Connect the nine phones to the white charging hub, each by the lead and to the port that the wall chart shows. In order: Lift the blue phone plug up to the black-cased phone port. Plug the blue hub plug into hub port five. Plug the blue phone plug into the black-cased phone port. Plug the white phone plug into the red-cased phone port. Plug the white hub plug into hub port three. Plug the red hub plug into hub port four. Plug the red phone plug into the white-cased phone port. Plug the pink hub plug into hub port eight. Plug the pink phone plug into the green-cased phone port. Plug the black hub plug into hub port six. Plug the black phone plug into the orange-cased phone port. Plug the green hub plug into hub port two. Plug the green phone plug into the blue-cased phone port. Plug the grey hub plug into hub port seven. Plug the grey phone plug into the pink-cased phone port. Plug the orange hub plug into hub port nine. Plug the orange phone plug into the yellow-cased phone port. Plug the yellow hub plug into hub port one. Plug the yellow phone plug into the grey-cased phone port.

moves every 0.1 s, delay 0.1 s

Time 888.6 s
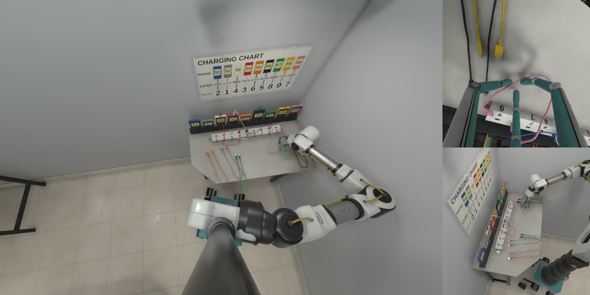C569 R604762357486597521401488492022t500483700i515509700m485509700e644667258

R510473512512506507500
R511472514514507508500t500503500i497498500m502499500
R510476516514508508500t500509497i489494496m510494496
R508481518514507508500t500502500i498499500m502499500
R505489520513506507500
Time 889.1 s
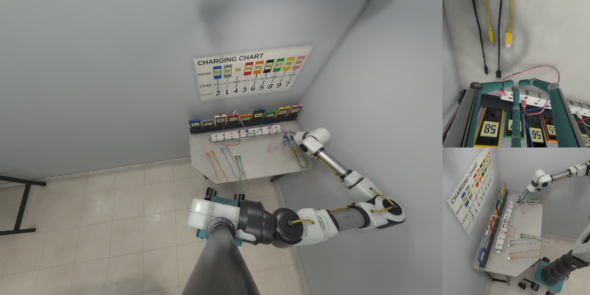C569 R607752364480590539402479499008t500489698i509505698m491505698e646664250

R502497520512505506500t500497501
R500501517510504505500
R500501514508503504500
R499500508
hold
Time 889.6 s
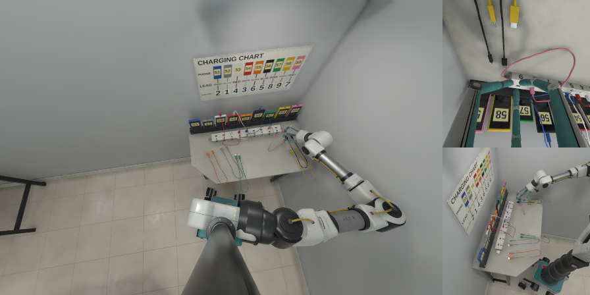C569 R609751372476581553404471501016t500486699i512507700m488507700e646665248

hold
hold
hold
hold
hold
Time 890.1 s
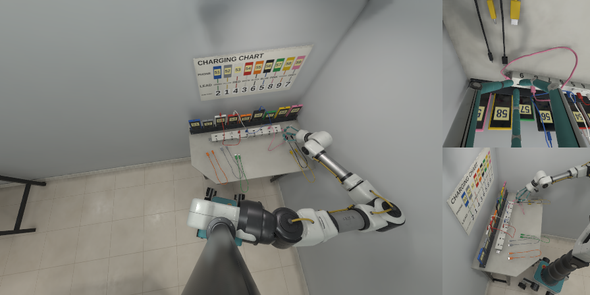C569 R608751373475581554405470501016t500486699i512507700m488507700e646666248

hold
hold
hold
hold
hold
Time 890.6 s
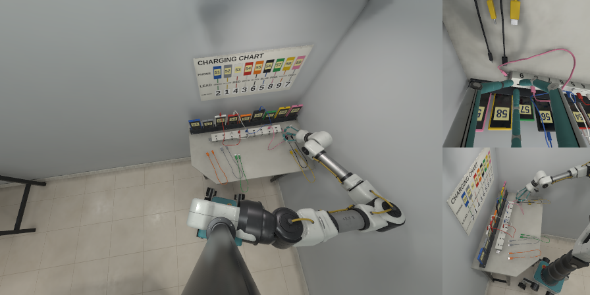C569 R608751373475581554405470501016t500486699i512507700m488507700e646666248

hold
hold
hold
hold
R500501506498497497500t500498500i501501500m498501500
R502503513495492495500e497498524
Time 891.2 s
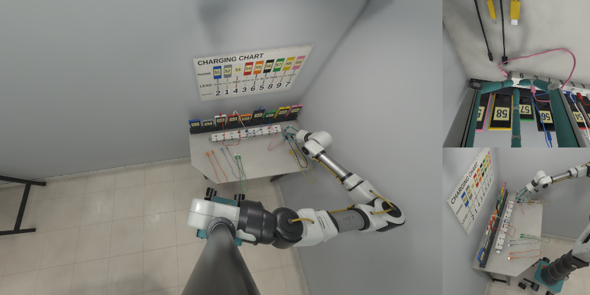C569 R608751373475581554405470501016t500486699i513507700m488507700e646666249

R504506522491486492500
R505507527489483491500
R505507529488480491500
R504507530488480492500
R504506526489481493500
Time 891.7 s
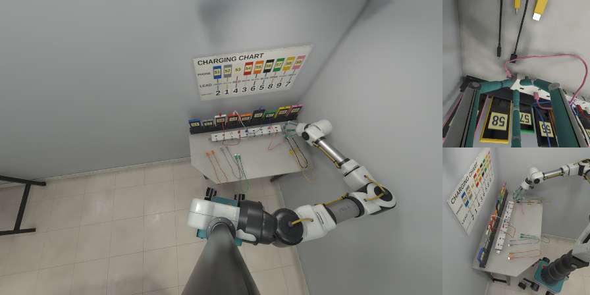C569 R611754381475589539403479485019t500484699i513508700m486508700e642666264

R502505521491485494500
R501502512495490496500
hold
hold
hold
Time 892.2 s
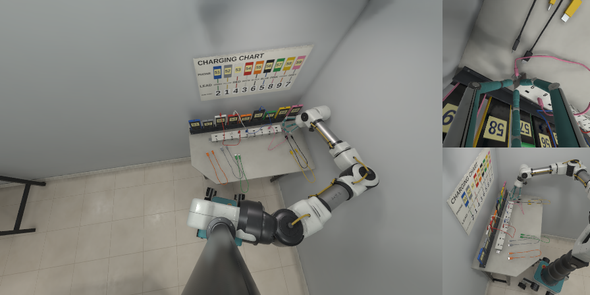C569 R612757388475594523407483468019t500484699i513508700m486508700e636667281

hold
R500507498503502503500
R501515496506504506500
R503522494507506508500
R503522495508505507500
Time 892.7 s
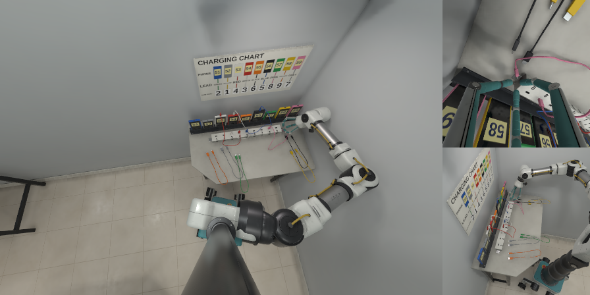C569 R613759388473593526407481469019t500484699i513508700m486508700e637668279

R501519497505504505500
R499516498
R499510499501501501500
R498507499
hold
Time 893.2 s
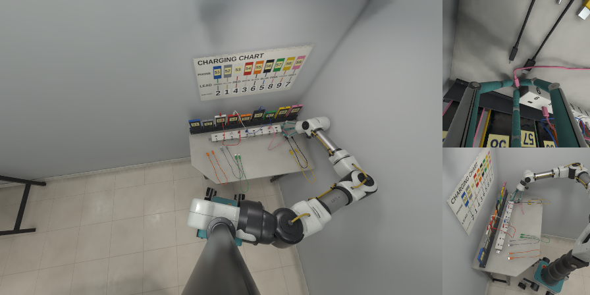C569 R613768387468588534407476472019t500484699i513508700m486508700e637672275

hold
Ri501499500
Rt500504501i496497500m504497500
hold
Rt500504500i496497500m505497500
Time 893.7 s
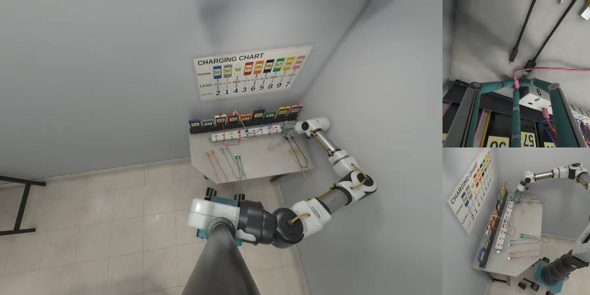C569 R613768388468588534407477472014t500487699i511507700m488507700e637673276

Rt500501499i499499499m502499499
Rt500505498i494496497m507497497
Rt500508497i489493495m512494495
Rt500509497i488492495m513493495
hold
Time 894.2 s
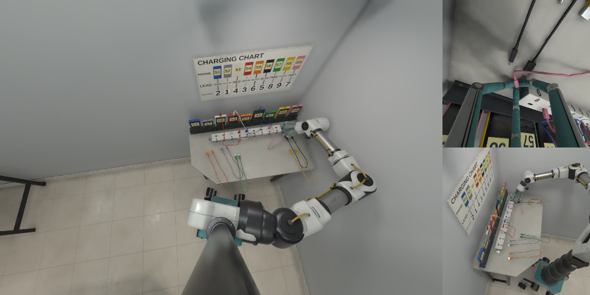C569 R613768387468588534407476472008t500491698i509506699m490505699e637673275

R499497499t500504499i492495498m508496497
R499493499i493495498
R499486499e502492499
R499476499i492496497m508497497
R499476499
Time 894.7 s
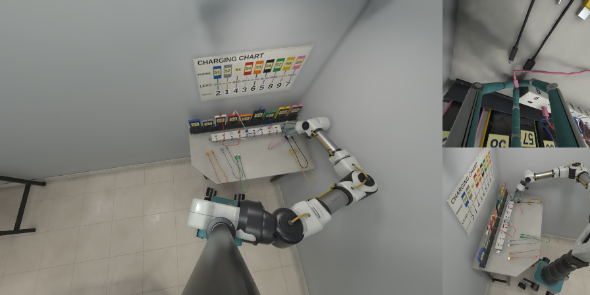C569 R613766387468588534407477472009t500490699i510505699m490505699e638672275

R498483499
hold
hold
hold
hold
R496493497497504497500t500504499i493497498m507497497
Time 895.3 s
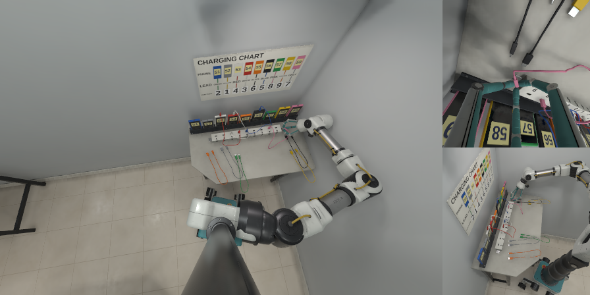C569 R613761387468588534407476472009t500490699i510506699m490505699e639669274

R492487496494510495500t500503499m506498497
R487482494490516493500i494498499m506498498
R483483492487521492500i494497498m505498498
R481488492485524492500t500502500i494497498
R480494494484526493500
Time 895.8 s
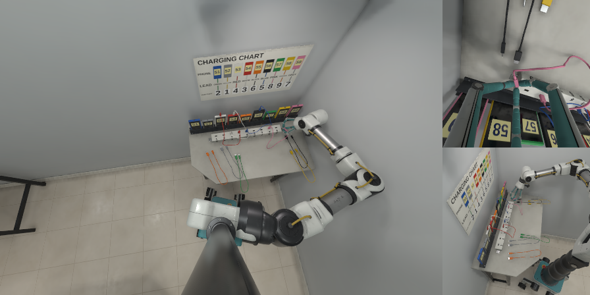C569 R609756385483595526401483498009t500490699i510506699m490506699e638665277

R480499494484528494500t500503499i493496498m506497498
R480500495485528494500i494497498m505498498
R482503496487524494500t500503499i495498498m504498498e483498529
R485505497490519495500e485499524
R490507500493512497500
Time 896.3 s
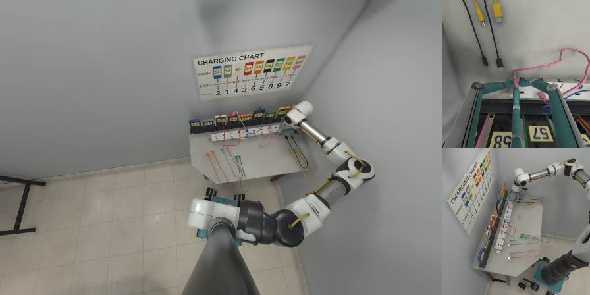C569 R603757382497599510406494534009t500490699i510506699m490506699e633665287

R493509501496507499500
R497508500497503500500
R497505500499501500500
R499501500
hold
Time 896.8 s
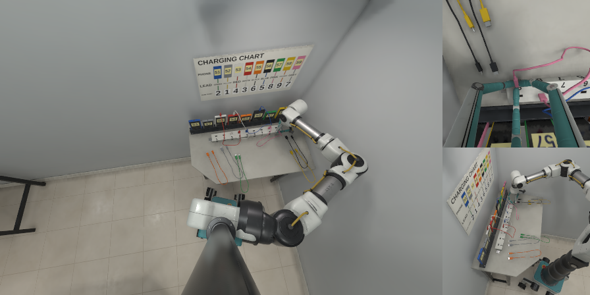C569 R602761382500600505410498543009t500490699i509506699m490506699e629666292

R499499499
hold
hold
R498499499
hold
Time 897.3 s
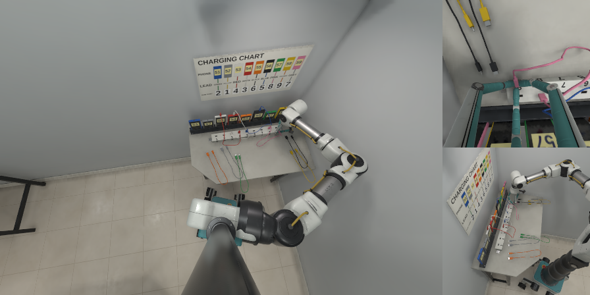C569 R602761382500600505410498542009t500490699i509506699m490506699e629666293

R497500498502500500500t500502500m503498499
R497501497505500501500i496498499
R498502495509500501500
R498503494513500502500i497498499
R499504493517500503500t500502499m502500500
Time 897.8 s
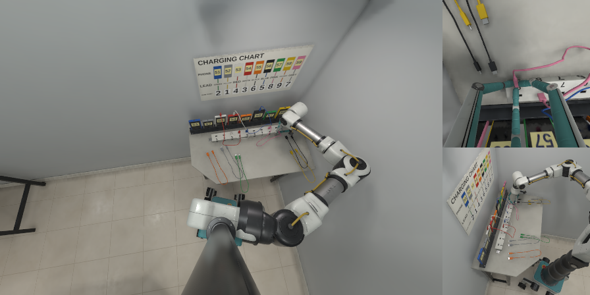C569 R601761382499599512410494542009t500489700i509506699m490505699e631666290

R499505493519500503500i498498500
R499506493520500503500
R499507494519500503500
R498507496513499503500
R498506498507499502500
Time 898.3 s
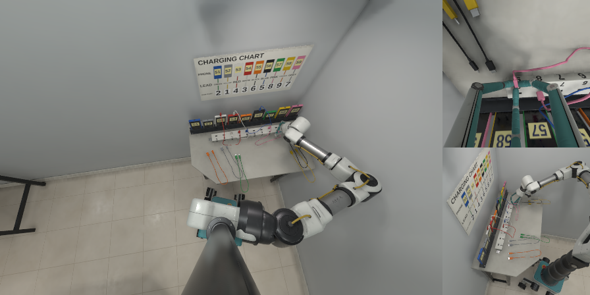C569 R601761382495592539410479539009t500489699i508506698m489505699e639669275

hold
Ri500499501
hold
hold
R498503500497500499500
R498501500494500499500
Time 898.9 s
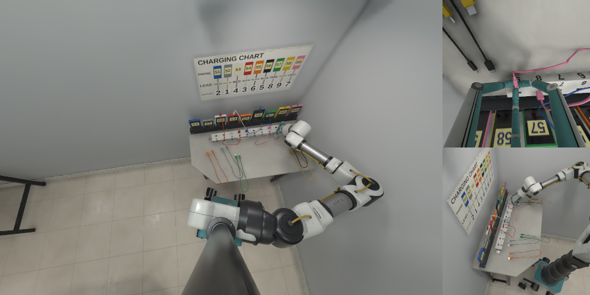C569 R601761382493590542410476537009t500489699i508505698m489505699e640670271

R498501500492500498500
R498501499493500499500
R498502498495500499500
R499503498
R499504498
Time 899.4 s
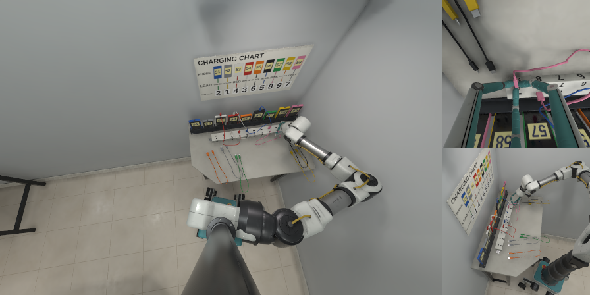C569 R601761381495594534410481539009t500489699i508506698m489505699e639669274

hold
Ri501497501m504500499
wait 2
R498501498500501499500t500506498i498494499m508498497
R498498499500501498500t500507498i497494499m509497497
R496494500i496493499m509497497e499496504
R494490502499500498500t500506498i494494498
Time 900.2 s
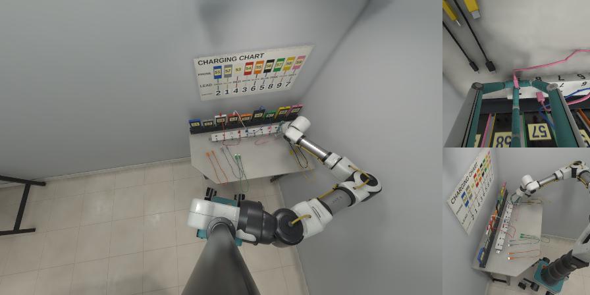C569 R601761381496594534410482540008t500491699i510506699m491504698e639669275

R490490507t500503499i494495498m503499499
R488493512498501499500i493496498m501500500
R488497515497501499500
R489500515496502499500i492496497
R492502511496501500500
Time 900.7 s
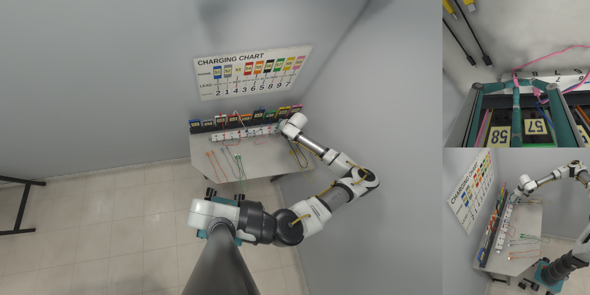C569 R598759384498595532410484541008t500491699i511506700m492505699e636668280

R495503507496501500500
hold
hold
Ri495496498m503500499
Ri494495498
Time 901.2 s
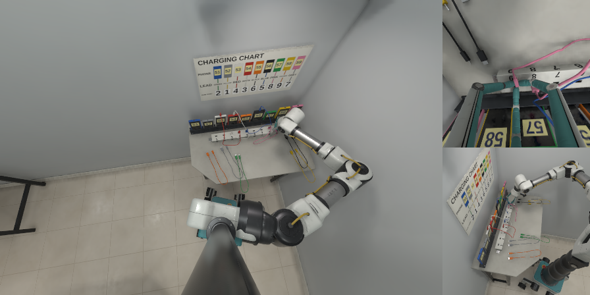C569 R596760387498596528410486542008t500491699i510506699m492504699e634668285

hold
hold
Rt500502500i497498499m501500500
Rt500501500i499500500m500500501
Rt500499500i501501500m499501500
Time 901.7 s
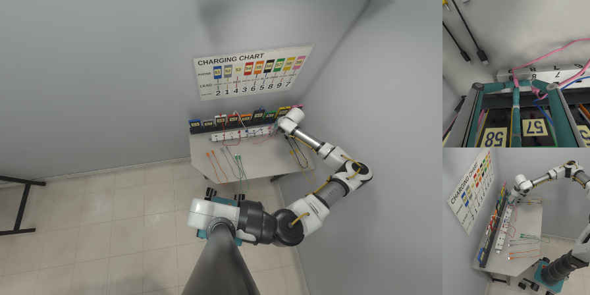C569 R596760387498596528410486542008t500490699i510506700m492504699e634668285

R498499499t500498500i502501500m499501500
hold
Rm499501500
R499499499502499500500
R500499497507497501500
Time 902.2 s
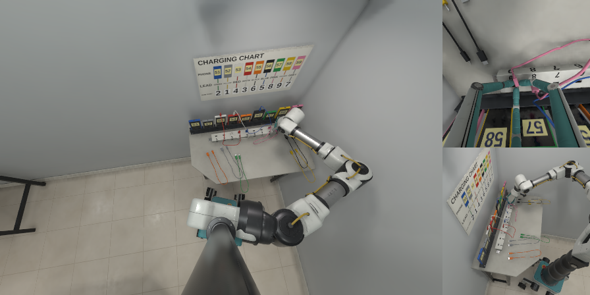C569 R596760387498596528410486542011t500488699i511507699m490505699e633668285

R501500495513495502500i501501500
R501500493519494503500
R501500492522493503500i501500500
R501500492524492503500
R501500491523493503500
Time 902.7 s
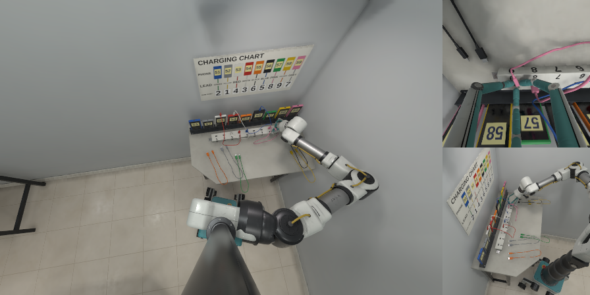C569 R597760387493589545408477533012t500488699i512508699m490506699e639671274

R501500489520494503500
R502500486517495503500
R503500485514496503500
R504500484511496503500
R503500485508498502500i499500500
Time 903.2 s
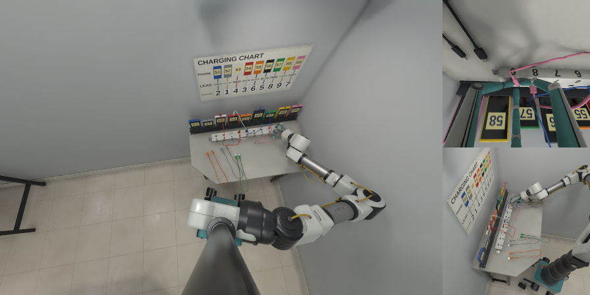C569 R597759384485573567407466517013t500488699i513507699m490506699e643676257

R503499487505498501500
R501499489
R501497493
hold
hold
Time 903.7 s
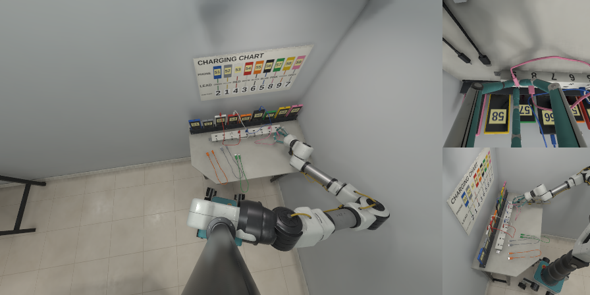C569 R598759379482567572408463512013t500488699i513507699m490506699e644676249

R499499499
hold
hold
hold
hold
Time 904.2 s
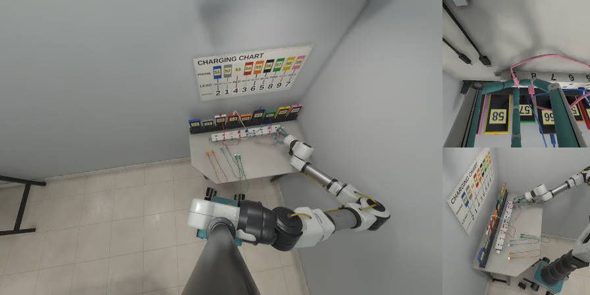C569 R599759379482567572408463512013t500488699i513507699m490506699e644676249

hold
hold
hold
hold
Rt500503500i496498500m503498500
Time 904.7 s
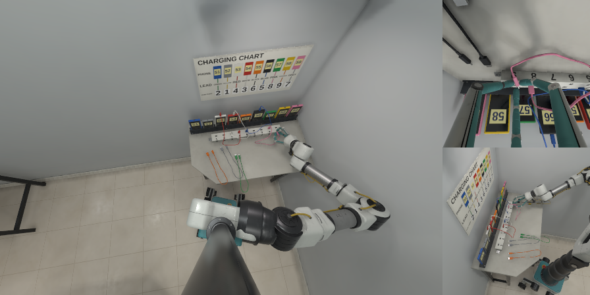C569 R599759379482567572408463512013t500488699i513507699m490506699e644676249

hold
Rt500500501i499499500m499500500
Rt500503498i495496497m504498498
Rt500504498i494496497
Rt500506498i494496498m506497499
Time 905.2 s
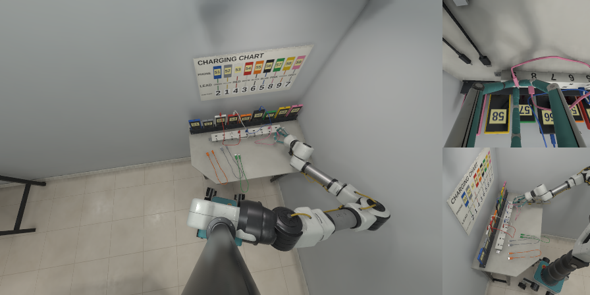C569 R599759379482567572408463512008t500490699i510507699m492504698e644676249

R499498499498500500500
R500496496493500498500t500504499i494495498m504499499
R501495493486499496500m503500499
R502496489481497494500i494496498
R502500486477495493500t500502499
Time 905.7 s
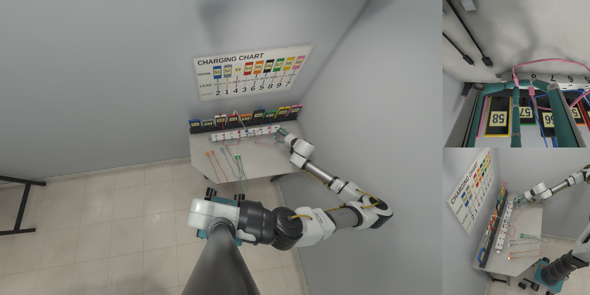C569 R599759378484574565407467515006t500492699i511506700m493503699e644673251

R502505484475493492500e497481530
R501508484474491491500e495483534
R501510485475491492500t500503499i493495497m504499498
R501510488479492493500
R500510491485494495500
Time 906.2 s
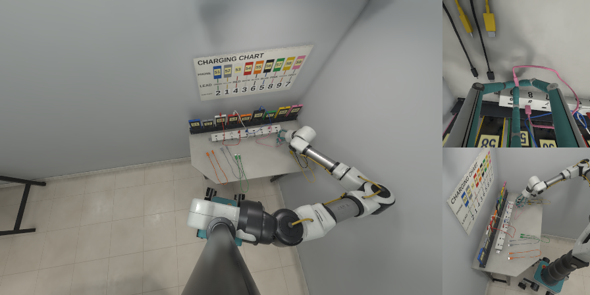C569 R601763369488593534402482512006t500491699i511506699m494503698e643666263

R499510494490496496500i494495498
R499509496494498497500
R499507498496499498500
R499504499
hold
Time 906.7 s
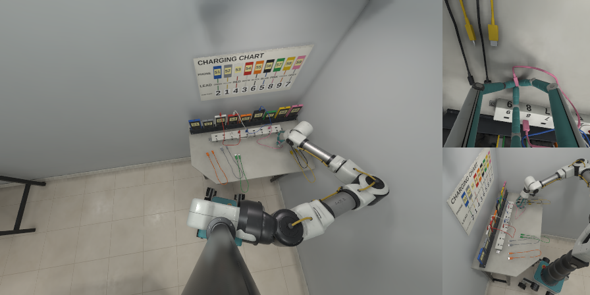C569 R602768366491597521401488509006t500491699i511506700m494503698e641665270

hold
Ri495496498m503500499
Rt500501500i498498499m501500500
Rt500499500i501500500m499500500
Rt500499500m499501500
Rt500498500i502501500m498501500
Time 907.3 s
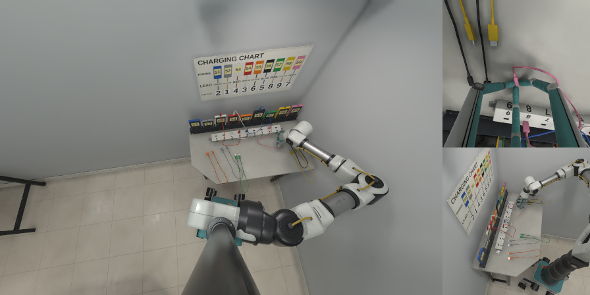C569 R602768366491597521401489509007t500490699i511507699m493503698e641666271

Rt500498500i503501500m498502500
Rt500495500i505503500m496503500
Rt500491500i509505500m492506500
Ri510505501m492505501
Rt500494501i508505501
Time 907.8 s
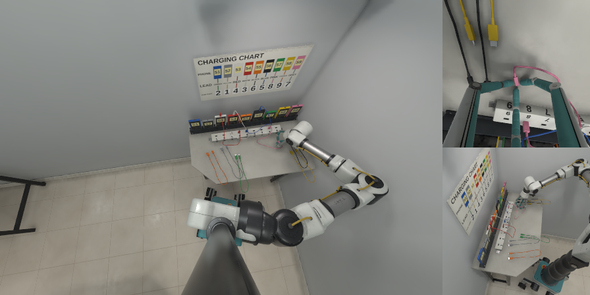C569 R602768366491597521401489509019t500484699i515509699m488507698e641666271

Rt500496501i506503501m497502501
R499496499500499500500
R499491499500498500500t500497501
R499485499500496500500t500499500i499499501
R499480498501495500500t500505499i495497499m505497499
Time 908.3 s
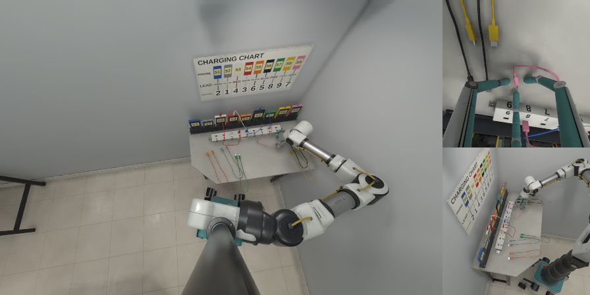C569 R602767366491597520401489509035t500477700i523513700m482511699e641665271

R501478494501491500500t500501500i499499500m499500500
R504478489501488500500i498499500m499501500
R506480487501486500500
R506483488501487501500i498499500
R504488491500491501500
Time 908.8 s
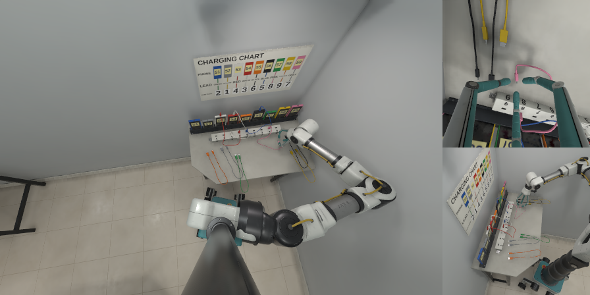C569 R603759363488597520401489495031t500478700i520511700m482511699e643662266

hold
hold
hold
R499504499506501503500t500503500i498499500m501499500
R499510499511503507500t500506500i496498500m504498500
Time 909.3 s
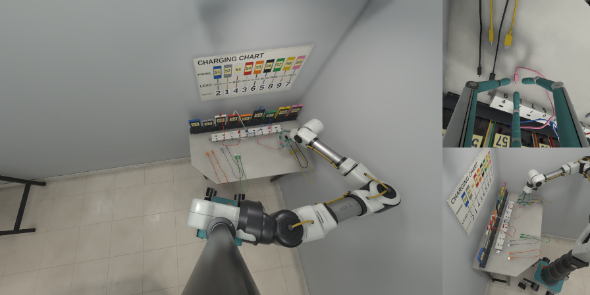C569 R604756361485597519402487487030t500478700i519511700m482511699e643661264

R500516497517504511500t500506500i496498500
R499518497519505512500i496498500m504498500
R499519498518505512500t500504499i495497499m504497499
R498519498516504511500t500500499i499499500m501499500
R498516499t500499500
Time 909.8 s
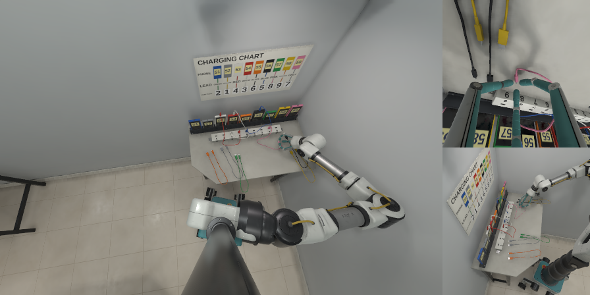C569 R603763363473586542404475489015t500486699i512507699m488507699e646664252

R499513499
R498508500502500501500
R498506499
hold
Rt500502500i498499500m502499500
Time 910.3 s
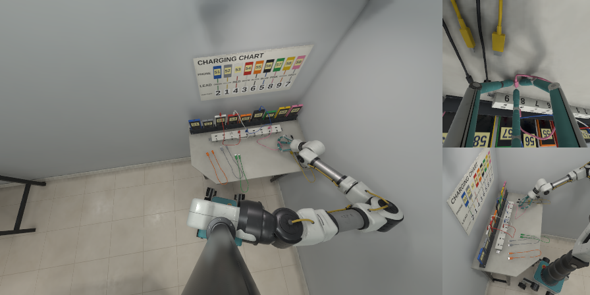C569 R603768363469582548405471488017t500485699i513507699m487508699e646666249

R498501499t500504500i496498500m504498500
Rt500504500
Rt500500501i500499500m504498500
R498500499t500498500i501500500m504498500
Rt500504499i495496498m504498499
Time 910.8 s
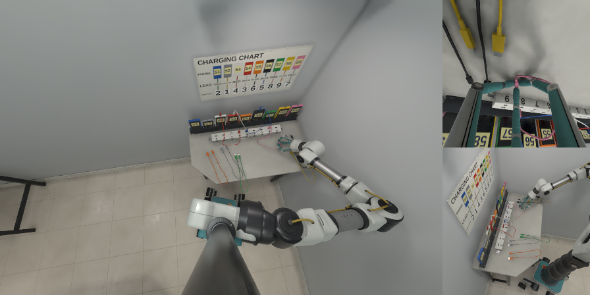C569 R603768364469582549405472488010t500489700i511507700m491505699e646666249

Rt500508497i490494496m508495496
hold
Rt500507497i491493496m507496497
Rt500506499i493494498m504498499
Rt500506498i492493497m505497498
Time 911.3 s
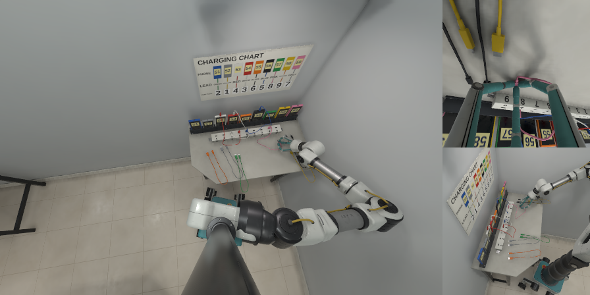C569 R603768363469582548405471488004t500490698i507506699m495503697e646667249

R498496499t500508498i491493496m506497498
R498490499t500509497i489492495m508496497
R498481499t500507497i491493496m506497498
R499475499t500506498i493493497m502498499
R499479499
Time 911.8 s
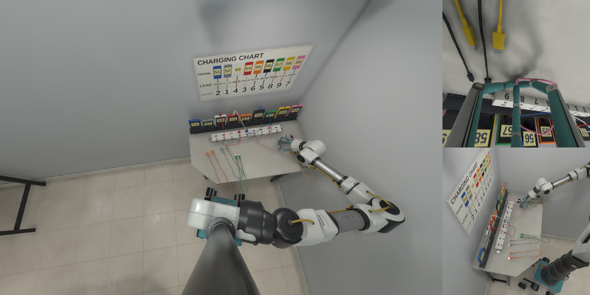C569 R603763363469582548405471488002t500491699i507507699m497502697e646665247

R499488499
hold
R498498500
hold
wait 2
R498505499e500498503
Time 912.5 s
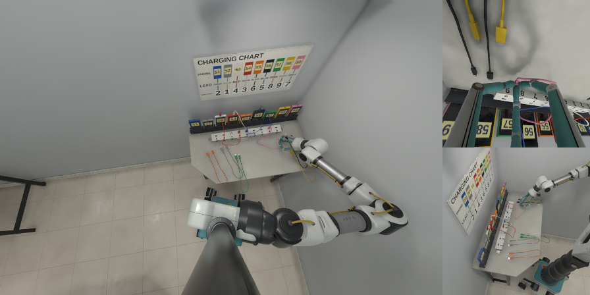C569 R603761363469582548405471488002t500491699i507507699m497501697e646664246

R498511499
R498516499
R499516499
R499512499
R499508499
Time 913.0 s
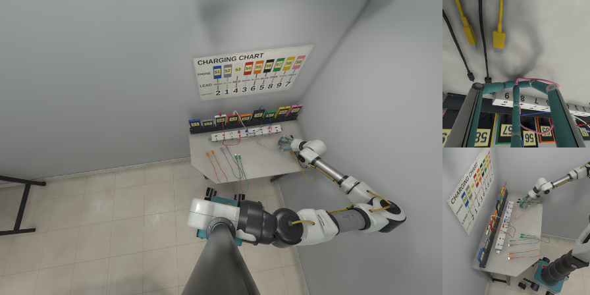C569 R603766363469582548405471488002t500491699i507507699m497501697e646665248

hold
hold
hold
Rt500506498m502499500
Rt500503499i496495498m499501501
